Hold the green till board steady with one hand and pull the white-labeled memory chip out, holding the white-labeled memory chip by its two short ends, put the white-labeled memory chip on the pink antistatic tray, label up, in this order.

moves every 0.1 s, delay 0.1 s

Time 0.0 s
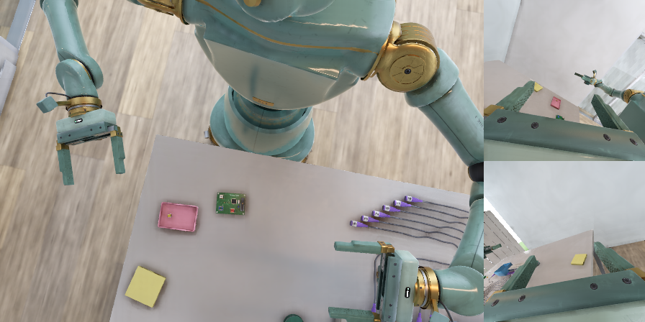C580 R425680271517508402404526485110e396682394 L540661224401508508505470595110e632682276

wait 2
R500501500e502499500 L500501500e499498502
Re503497501 Le499494503
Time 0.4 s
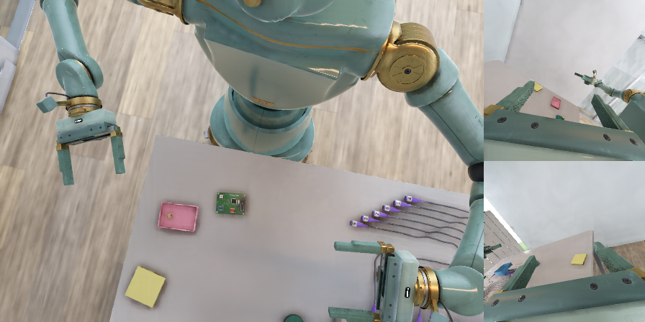C580 R425680271517508402404526486110e397682394 L540661224401508508505470595110e632682276

Re505495502 Le499491505
Re506494502 L500501501e498490506
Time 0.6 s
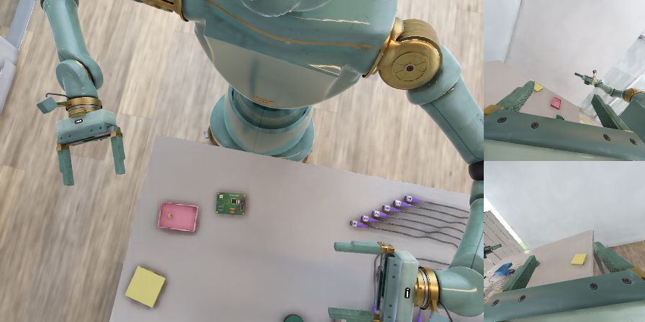C580 R425680271517508402404526485110e398681394 L540661224401508508505470595110e632680277

Re506493502 Le497489506
Re506493502 Le498488506
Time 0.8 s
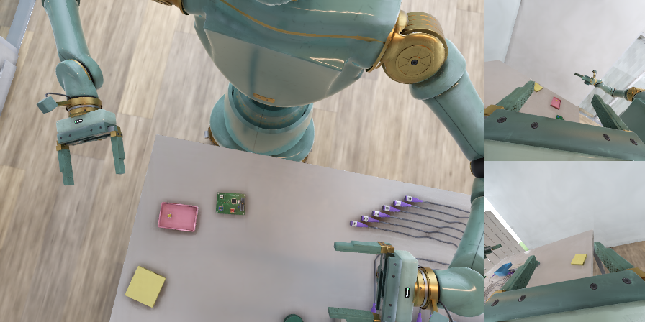C580 R426680271517507402404526485110e399680395 L540661224401508508506470595110e631678278

R500500501e506493502 L500500501e498488505
R500499501e505493502 L500499501e498489505
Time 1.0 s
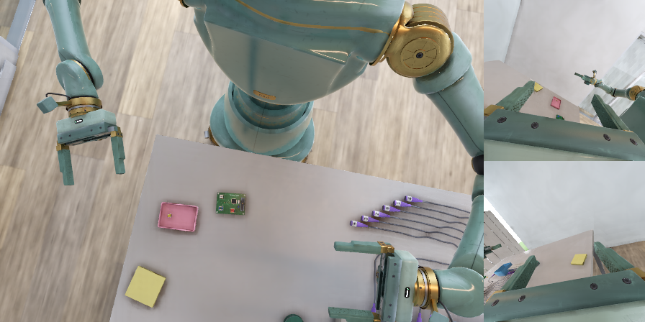C580 R426680271517508402404526485110e400678395 L540661224401508508506470595110e631676279

R499499501e504493501 Le498492504
Re503495501 L500499500
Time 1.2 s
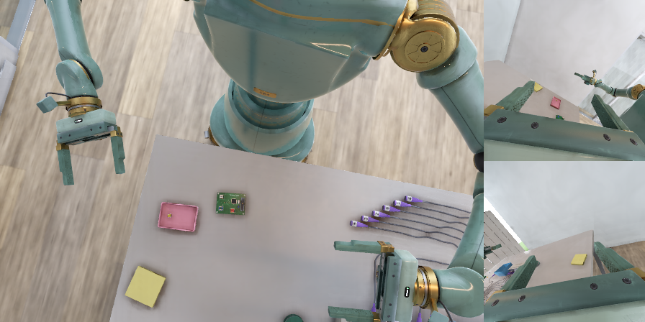C580 R426680271517508402404526485110e401677396 L540661224401508508505470595110e631674280

R500499500
hold
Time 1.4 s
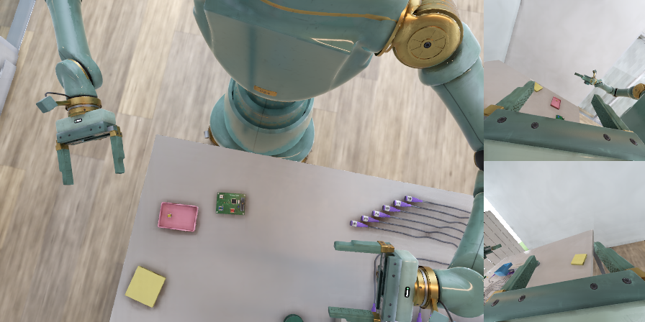C580 R426680271517508402404526485110e402676396 L540661224401508508506470595110e630673280

hold
hold
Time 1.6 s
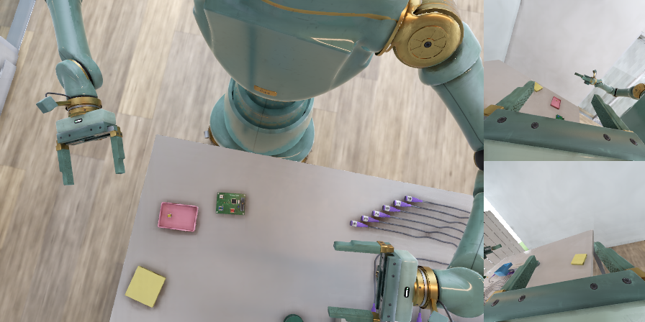C580 R426680271517508402404526485110e402676396 L540661224401508508505470595110e630673280

hold
R509505498502501501460 L495509508498501497466
R519511495506501502460 L489520515497501493500
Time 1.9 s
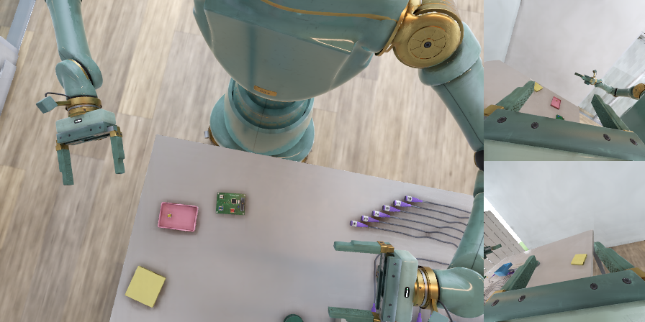C580 R426680271517508402404526486108e402678395 L540661224401508508505470595108e631673280

R529517494509501503460 L483531522495501490500
R534520496511502504460 L480537526494502488500
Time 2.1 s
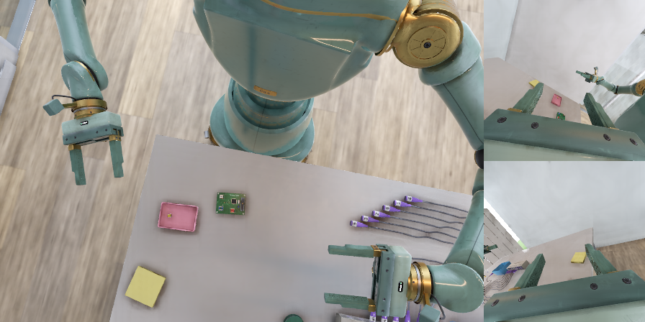C580 R431683269516513402404525488056e403681392 L537666228401514509504472596076e632673282

R537522500511502505467 L478540528494503487500
R538521503511502505500 L478540527494502487500
